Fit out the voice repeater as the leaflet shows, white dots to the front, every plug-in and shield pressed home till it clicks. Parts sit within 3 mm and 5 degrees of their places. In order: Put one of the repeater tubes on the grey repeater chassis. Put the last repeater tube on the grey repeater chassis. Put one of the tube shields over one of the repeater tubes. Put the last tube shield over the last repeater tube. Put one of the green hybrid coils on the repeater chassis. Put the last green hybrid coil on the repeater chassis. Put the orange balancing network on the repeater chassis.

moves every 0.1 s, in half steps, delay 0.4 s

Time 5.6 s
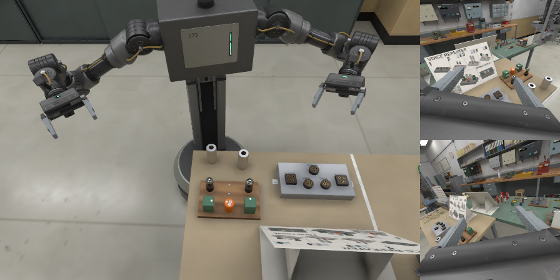C552 R389651379559512420419501441110e341690473 L587662402448525418424530557110e638679507

hold
R500496500 L500496500
R500486500e500486500 L500486500e500486500
R500472500e500472500 L500472500e500472500
R500458500e500460500 L500458500e500458500
R499450502e497452497 L499450502e502450499
R500448500e497450497 L500448500e502450499
R500450500e498450499 L500450500e502452499
R500454500e500454500 L500454500e500454500
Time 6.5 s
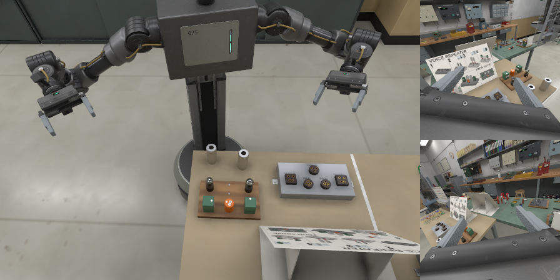C552 R389647379559512420419501441110e341687473 L587657402448525418424530557110e638676507

R500456500e500456500 L500456500e500456500
R500456500e500456500 L500456500e500456500
R500456500e500456500 L500456500e500456500
R500458500e502458501 L500458500e500458500
R500458500e502458501 L500456500e500458500
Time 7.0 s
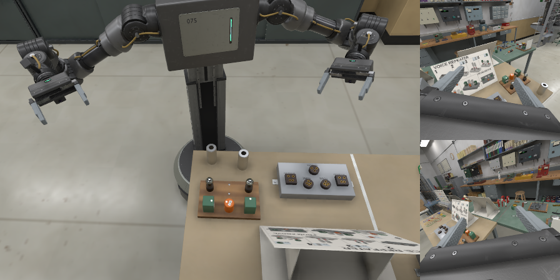C552 R389634379559512420419501441110e340675472 L587645402448525418424530557110e638664507

R500454500e500456500 L500454500e500456500
R500456500e500458500 L500458500e500458500
R500458500e500458500 L500460500e499460502
R500468500e503464505 L500466500e497466503
R500478500e507476506 L500476500e495476503
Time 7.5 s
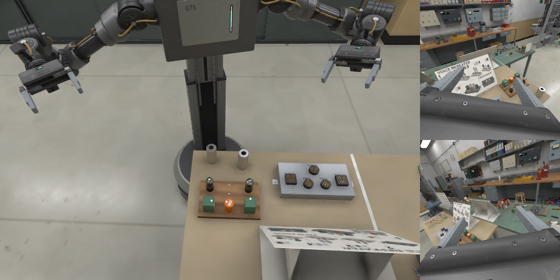C552 R389623379559512420419501441110e340664472 L587634402448525418424530557110e638653507

hold
hold
hold
R500498500
hold
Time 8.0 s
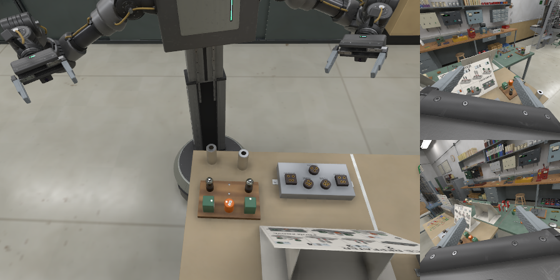C552 R389615379559512420419501441110e341654473 L587625402448525418424530557110e638643507

hold
B500500509
B500500525
R502500499 L504500501 B500500542
B500500548
R506498500 B500500542
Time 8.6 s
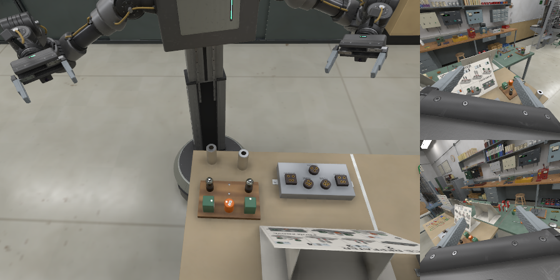C552 R389615379559512420419501441110e341654473 L587626402448525418424530557110e638643507

L501500503 B500500525
R497500501 L496498500
R491500501 L493498497
hold
hold
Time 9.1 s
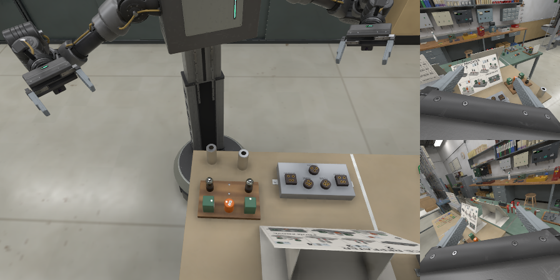C552 R407615368569512428428501431110e347654455 L600626416459525412417530547110e637643527

hold
hold
hold
hold
L478516495503500499460
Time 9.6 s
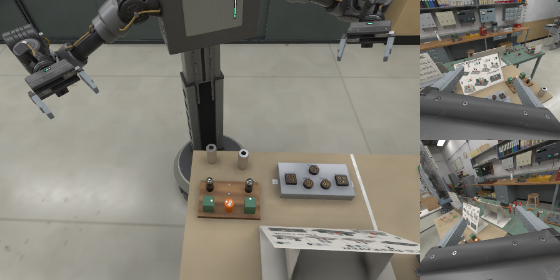C552 R408615367570512429429501430110e348654453 L601625417460525412416530546110e636643529

L459536489507498499460
L437556484511496500460
L425564482513496501460
L417570480515496500500
L413572481516496498500
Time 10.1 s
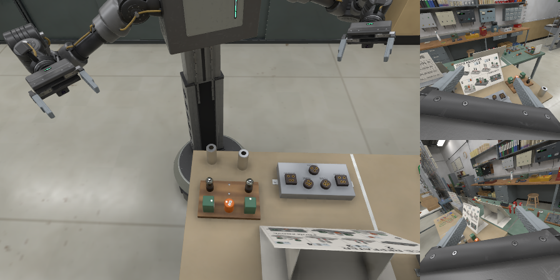C552 R408615367569512429428501430110e348654453 L600627417460525412416530546105e636644529

L412572483516496498500
L411572484515496500500
L413572485515496500500
L415570486515496500500
L411570484515496500500
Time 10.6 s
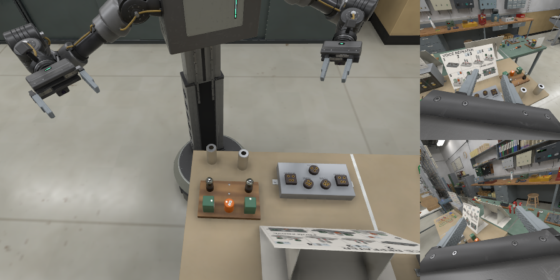C552 R408615367569512429428501430110e348654453 L581643412463535414415525546050e635650517

L411570484515496500500e453532415
L411572484515496500500e453524420
L414572483515496500500e454518424
L416572484515496500500e446524432
L414574483515496500500
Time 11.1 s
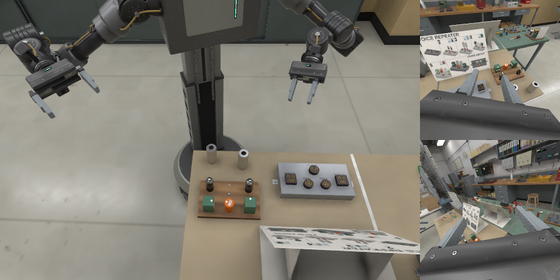C552 R409615367569512429428501430110e348654453 L559661408467546418413519546050e624662495

L415574481515496500500
L415574481515496500500
L417574480515496500500
L418576479515496500500
L419578477515496500500
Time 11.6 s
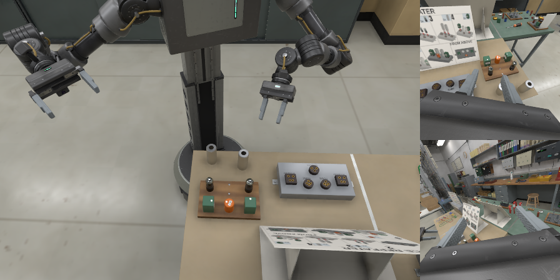C552 R408615367569512429428501430110e348654453 L537679404470557423411513545050e610670477

L421578476515496500500
L425576473514496502500
L427576472513496501500
L434572470513496501500
L443566472511496500500
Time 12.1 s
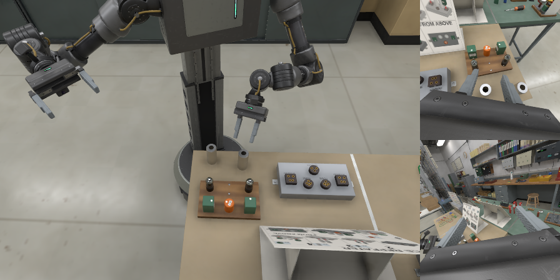C552 R408615367569512429428501430110e348654453 L515699398472567431410507543050e587684474

L452554475510496502500
L465542481
L480522490504498502500
L495508496
hold
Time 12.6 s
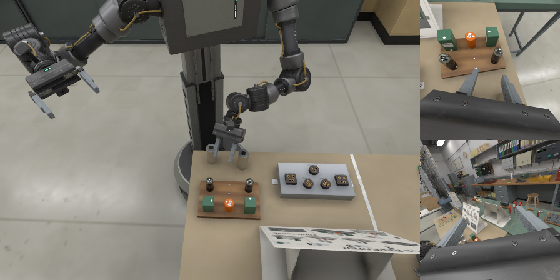C552 R408615367569512429428501430110e348654453 L497718391475575439409502541050e574685468

hold
hold
L494506482
L487512464
L476518442
